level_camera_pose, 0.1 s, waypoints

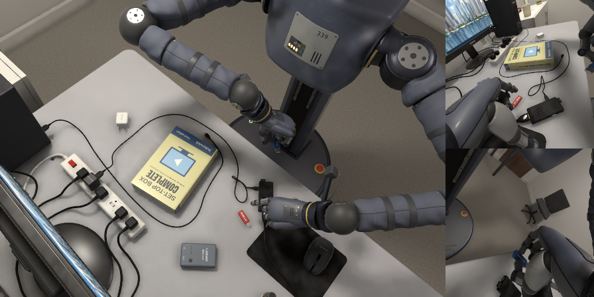R 216 912 514, 7 96 -27, 99 -3 13, 5, tips 18 32 107, 18 60 108, 6 45 63, -10 43 56, -22 41 51. L 207 946 344, -3 94 35, 100 5 -5, 71, tips 15 12 123, 15 -104 124, 6 -43 74, -10 -40 66, -21 -39 59. Base. Camera 1028, 6 88 48, 100 -7 0
R554728379507596473599497513005t500500500i500500500m500500500r500500500l500500500 L552736336497594535600505495071t500500500i500500500m500500500r500500500l500500500 B500500500

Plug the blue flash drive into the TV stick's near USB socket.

R554728378507596473599496512000t499504497i501493496m500499501 L552736336497594534600505495070i500498499
